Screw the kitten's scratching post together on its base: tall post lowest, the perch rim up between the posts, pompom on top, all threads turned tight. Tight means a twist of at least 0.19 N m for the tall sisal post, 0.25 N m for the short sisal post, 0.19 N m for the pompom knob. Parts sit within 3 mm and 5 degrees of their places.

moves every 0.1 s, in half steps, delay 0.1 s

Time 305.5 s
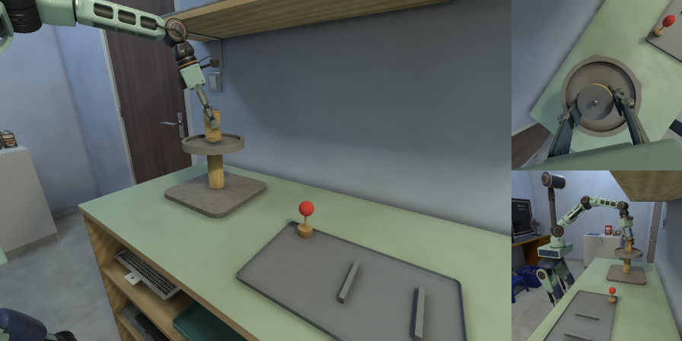C521 R464533455531594512536500407063e370457397

R496508502493388509500
R496512502490388510500
R499512502485388509500
R498514499482388507500e574538509
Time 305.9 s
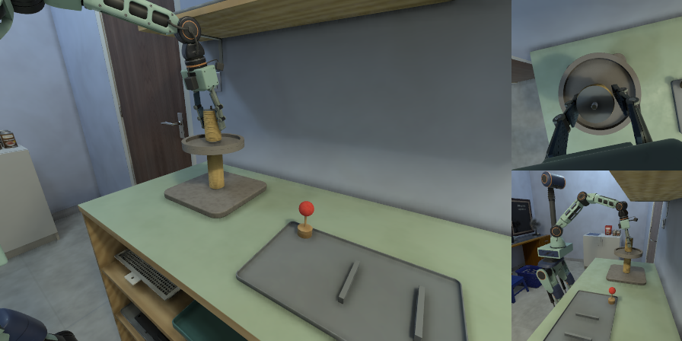C521 R463535455510597523593499463069e386456391

R497514500482388504500e563546516
R497514500483388499500e551546516
R501514498485388493500e537540514
R501514498489390491500e521528512
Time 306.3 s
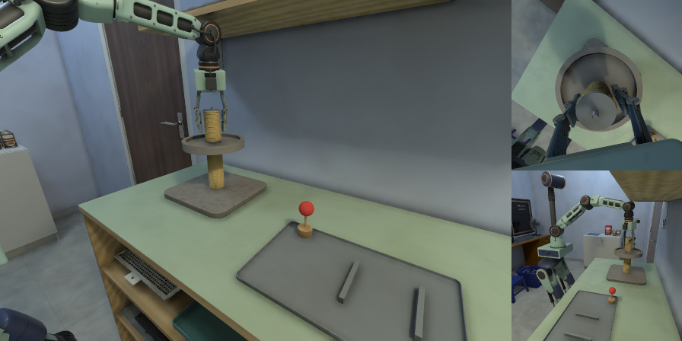C521 R463538455496599509589500545069e397465395

R500512497492392491500
R500508497495390491500
R500506500498390493500
R500502500500390497500
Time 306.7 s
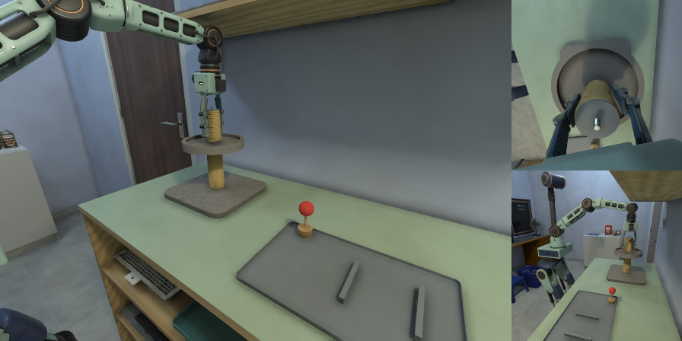C521 R463540454499600501527500596069e399466395

R502500501501394498500
R500498500500418500500
R500500500500448500478
R500502500500470500500
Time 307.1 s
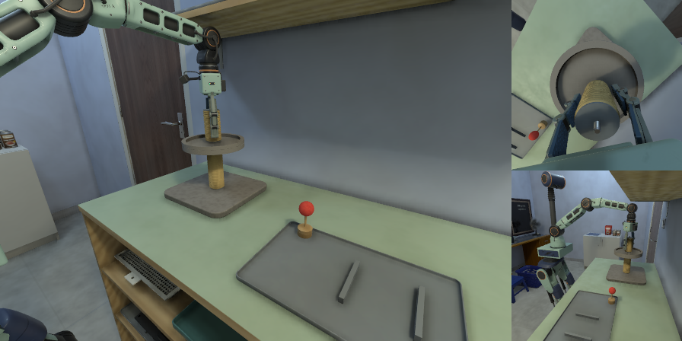C521 R463540454500600500461500592069e401466393

R500500500500484500500
hold
hold
hold
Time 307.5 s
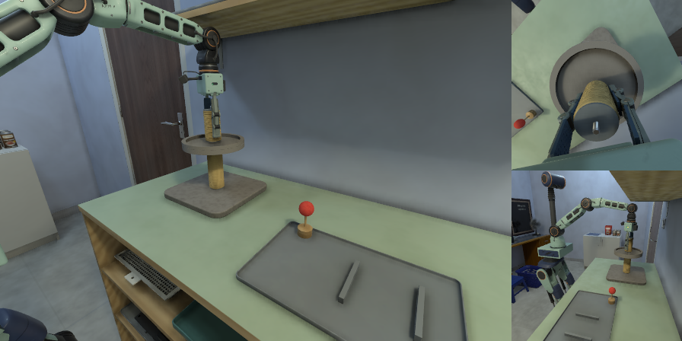C521 R463540455500600500451500587056e401465392

R501500498500500500500
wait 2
R501500498500548500500e488502509
R501500498500594500500
R500500500498612499500
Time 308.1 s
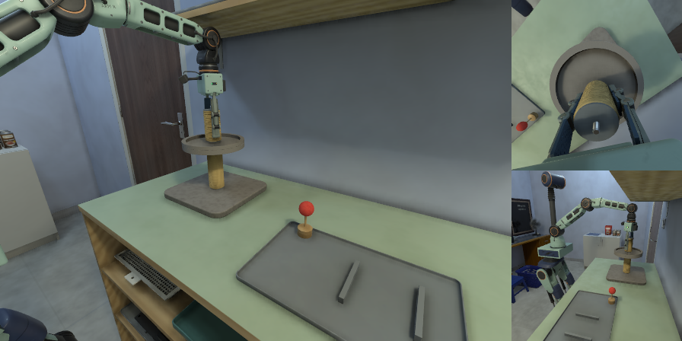C521 R463540455500600500473500596056e400466394

R501500498498614499500
R501500498498616499500
R500500497498614499500e482508517
R500500497497614498500
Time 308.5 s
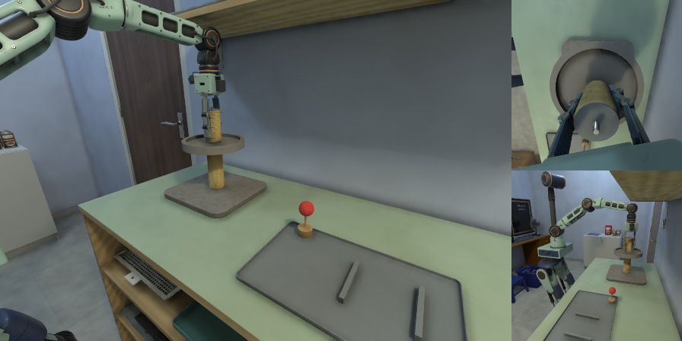C521 R463541455500600501554499584056e397467396

R500500497497614498500
R500500497498614499500
R501500496498614499500
R500500497497614500500
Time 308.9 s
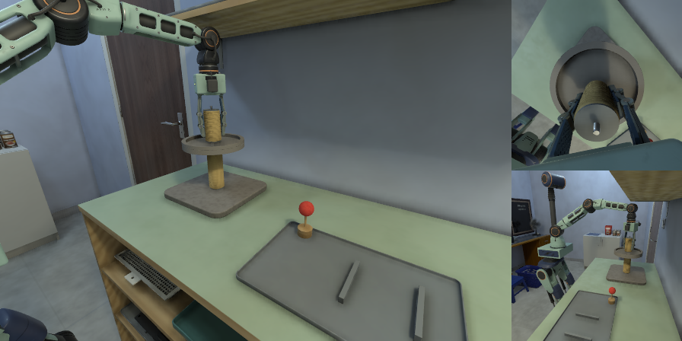C521 R463541455500600501599500515056e395469399

R498500496497614500500e488512516
R498500496498614499500
R498500496498614499500
R498500496497614500500
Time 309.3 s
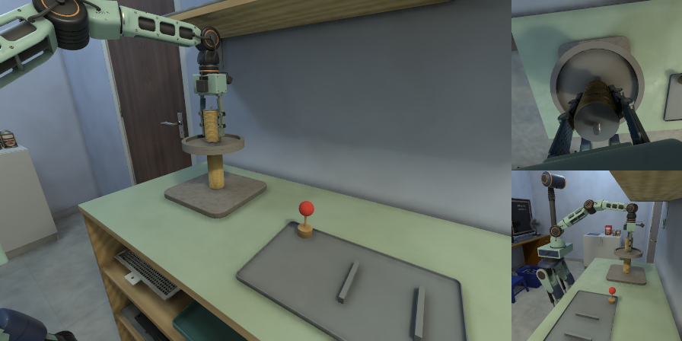C521 R463541455500600501576500435056e392470402

R498500496497612500500e491516515
R497500498497612500500
R497500498497614500500
R497500498497614500500
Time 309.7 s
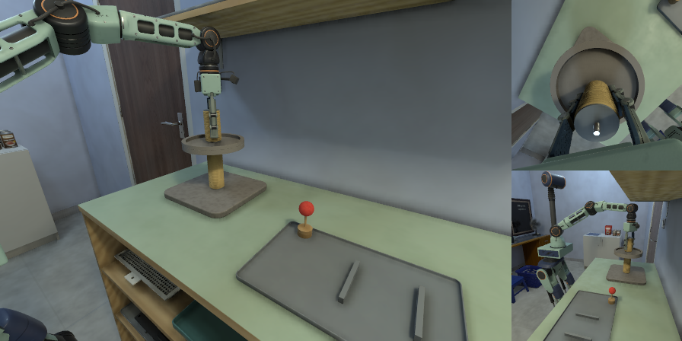C521 R463541455500600501502501400056e391473404

R497500498497614500500
R498500499497614500500e493520515
R498500499497614500500
R498500499497614500500
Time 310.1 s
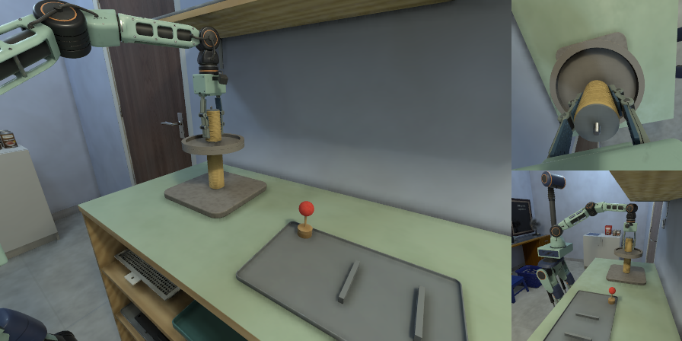C521 R463541454500600502426501432056e389475406

R498500499497606500500
R498498499497570500500
R500498500499530502513
R500498500499510502500
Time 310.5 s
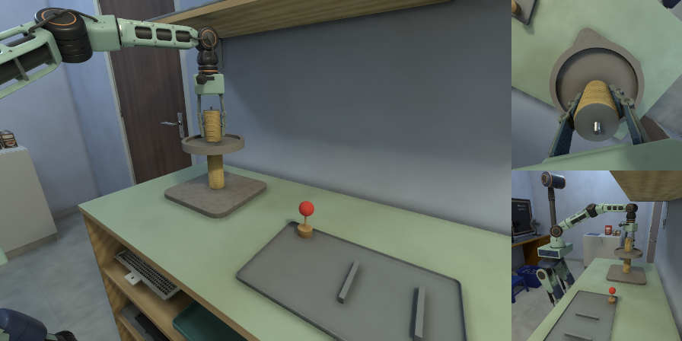C521 R463541454501600500401501489056e388477408

R500500500499498502500
R500502500499456502500e503502500
R500500500502410501500
R500500500502388501500
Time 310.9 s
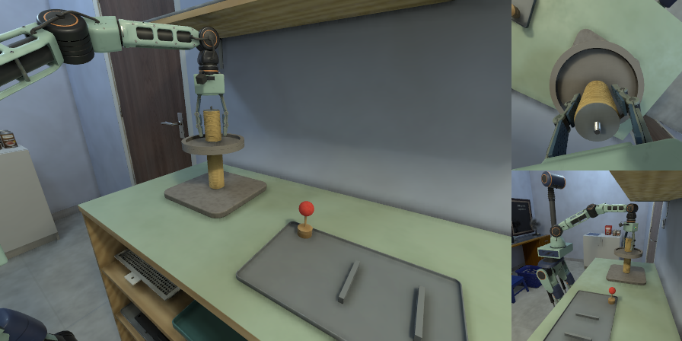C521 R463541454500600500405500469069e389477407

R500500500500384500500
R499500502500384500500e506492492
R500498500500384500500
R498500499499384502500
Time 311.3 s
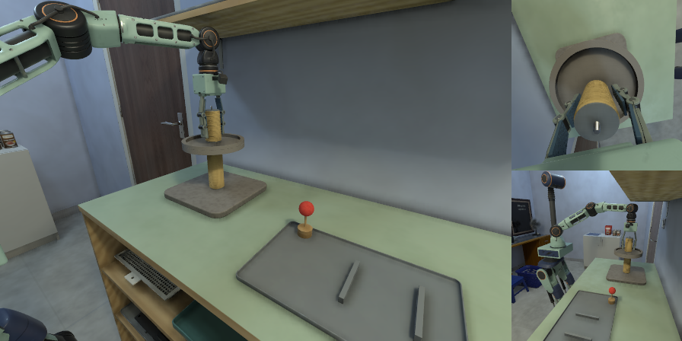C521 R463541454501600500462500407069e390474405

R500500500500386503500
R502500501502386501500e507490491
R500500500502384501500
R497500500500384500500
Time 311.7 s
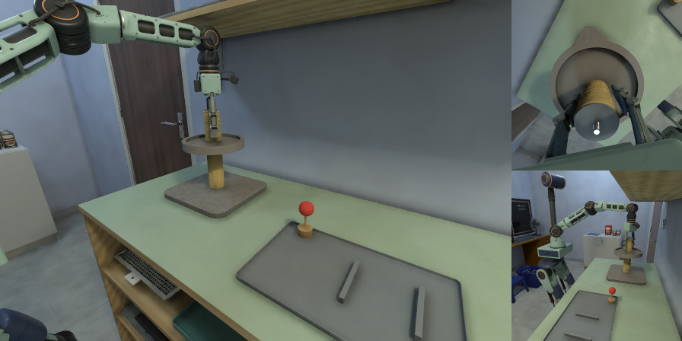C521 R463541454500600500545500411069e392472402

R500498500500382500500
R501500498500384500500e507492491
R500500500502384501500
R500500500502384501500
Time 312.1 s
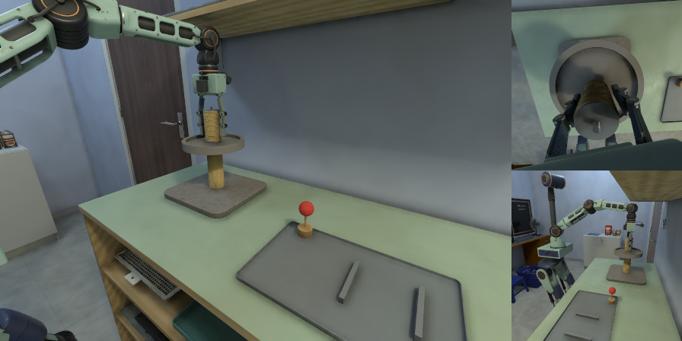C521 R463541454500600500598500478069e394469400

R500500500500384500500
R500500500500384500500
R499500502500384500500e509494492
R500500500500384500500
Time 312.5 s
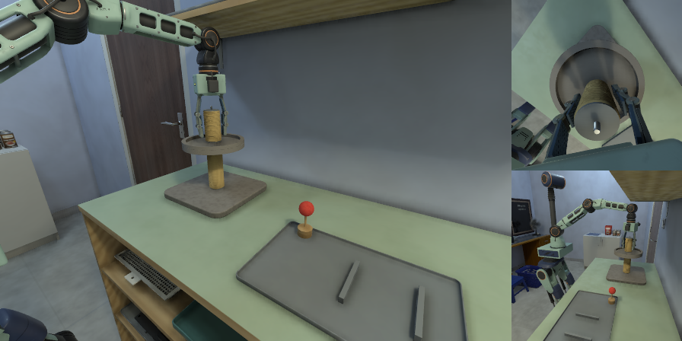C521 R463541454500600500580500560069e396467397

R500500500500384503500
R500500500500384503500
R501500498502392501500e507494491
R498500499500416500500
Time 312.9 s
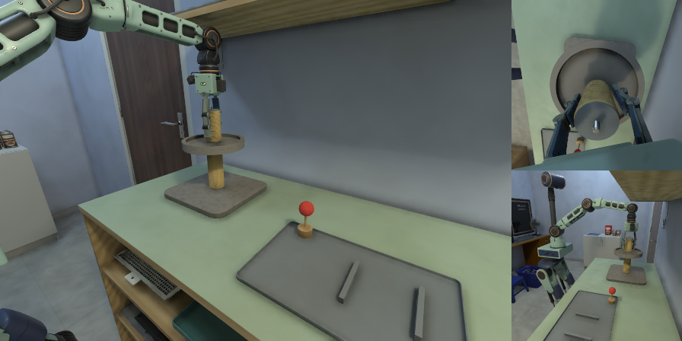C521 R463541454500600500507500600069e399466394

R499500502500444500478
R502500501500470500500
R500500500500484500500
hold
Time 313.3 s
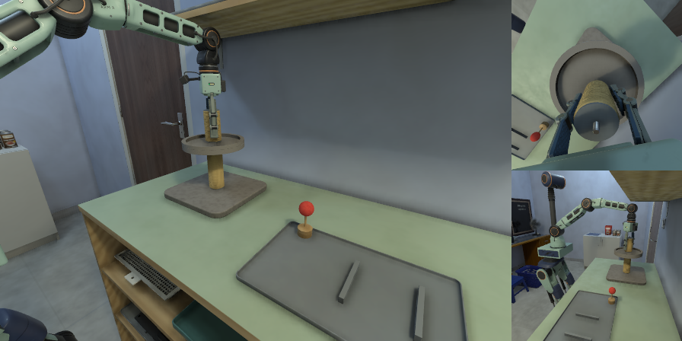C521 R463541455500600500469500595056e400466394

R500500497500498500500
hold
hold
R500500497500548500500
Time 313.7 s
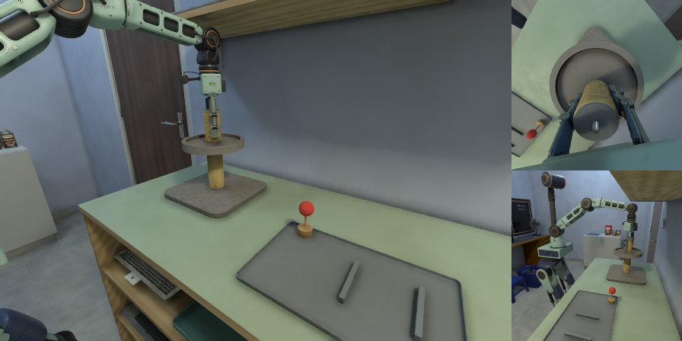C521 R463541455500600500467500595055e400466394

R500500497500594500500
R500500497500614500500
R500500497498614499500
R500500497498616499500e482508517
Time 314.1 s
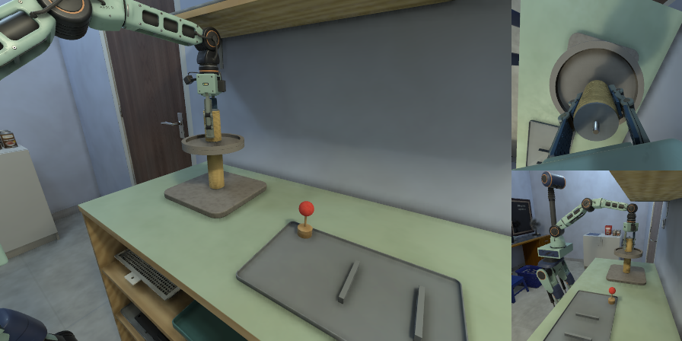C521 R463541455500600500531500595055e398467395

R500500497498616499500
R500500497498616499500
R500500497498616499500
R500500497498616499500
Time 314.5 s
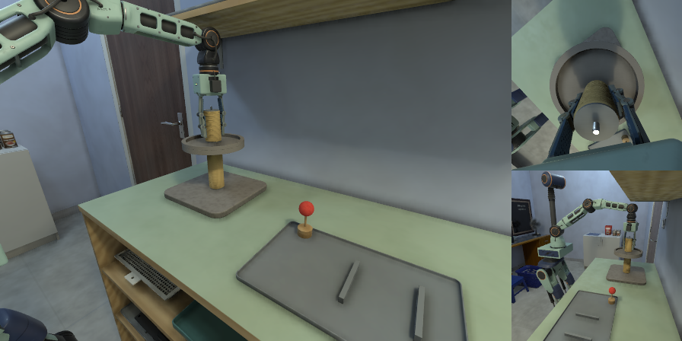C521 R463541455500600501592500540055e395468398

R500500497498616499500
R500500497498616499500e488512519
R498500496497614500500
R498500496497614500500
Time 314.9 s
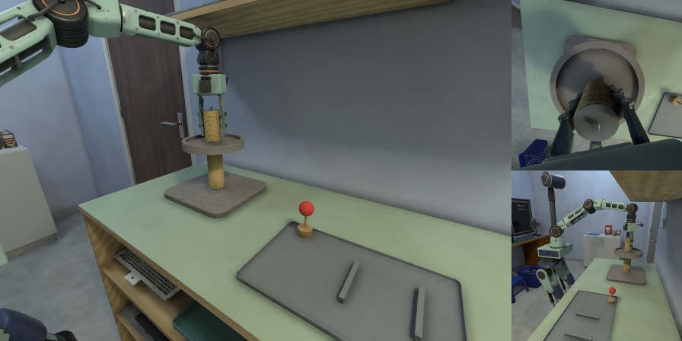C521 R463541455500600501590500457055e393470401

R498500496497614500500
R497500498497616500500e488516516
R497500498497616500500
R497500498496614499500
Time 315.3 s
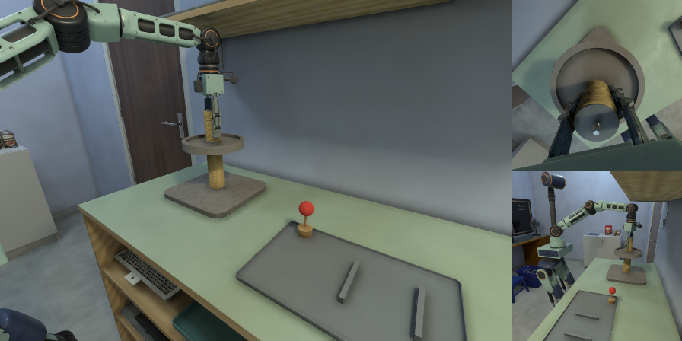C521 R463541455500600501528501404055e391472403

R497500498496614499500
R497500498497616500500
R498500499497616500500e493520515
R498500499497612500500
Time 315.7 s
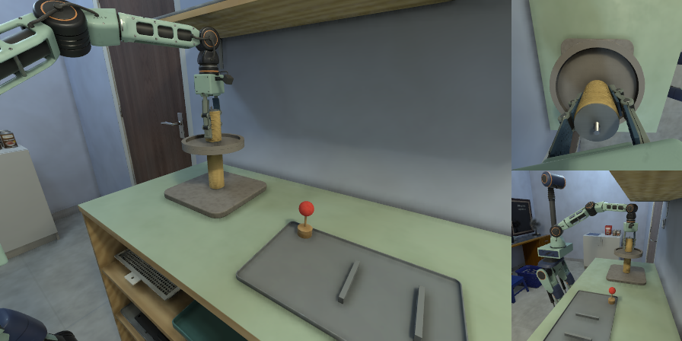C521 R463541454500600501446501416055e389475406

R498500499497612500500
R498500499497614500500
R498500499497606500500
R498500499499568502500
